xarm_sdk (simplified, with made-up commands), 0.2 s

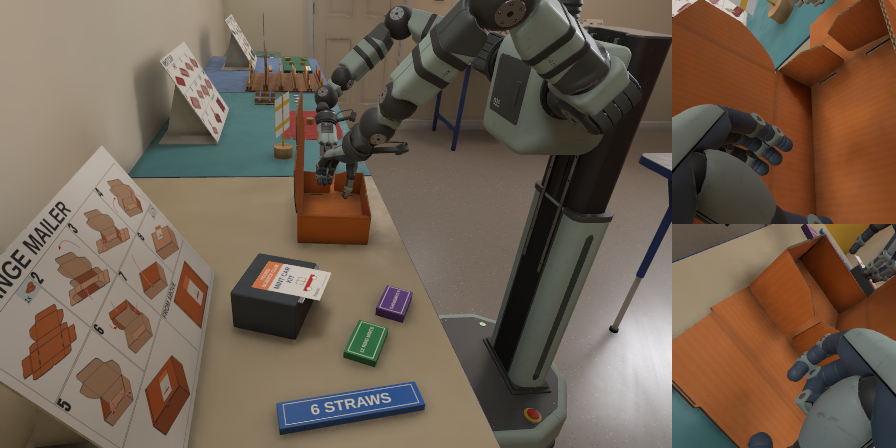R 491 -245 838, 1 12 -99, 4 99 12, 30, tips 13 9 91, 13 67 92, 5 36 62, -8 34 55. L 504 56 907, 14 0 -99, -48 87 -6, 55, tips 12 -6 104, 18 -74 105, 3 -73 105, -11 -73 102. Base. Camera 608 929 1318, -10 -86 -50, -99 10 4
right.set_servo_cartesian([491.2, -244.9, 837.6, 173.3, 0.1, 177.8])
right.set_gripper_position(319)
right.move_thumb(12.7, 9.0, 91.2)
right.move_index(12.9, 67.2, 91.7)
right.move_middle(5.4, 36.3, 62.3)
right.move_ring(-8.4, 33.8, 55.3)
left.set_servo_cartesian([504.0, 55.8, 907.0, -176.3, 6.9, -150.5])
left.set_gripper_position(577)
left.move_thumb(12.1, -6.1, 104.4)
left.move_index(17.8, -74.1, 105.4)
left.move_middle(3.4, -72.7, 105.1)
left.move_ring(-10.7, -73.2, 102.2)
base.move(0.0, 0.0, 0.0)

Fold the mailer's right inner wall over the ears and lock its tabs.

right.set_servo_cartesian([490.9, -251.3, 817.5, 173.4, -0.5, 178.2])
right.set_gripper_position(322)
right.move_thumb(12.6, 9.4, 90.6)
right.move_index(12.7, 68.4, 91.6)
right.move_middle(5.4, 36.2, 62.2)
right.move_ring(-8.4, 34.0, 54.7)
left.set_servo_cartesian([502.6, 43.1, 902.1, -176.8, 4.2, -145.1])
left.set_gripper_position(652)
left.move_thumb(12.1, -3.5, 104.4)
left.move_index(17.8, -77.4, 105.4)
left.move_middle(3.4, -75.2, 105.1)
left.move_ring(-10.6, -75.6, 102.2)
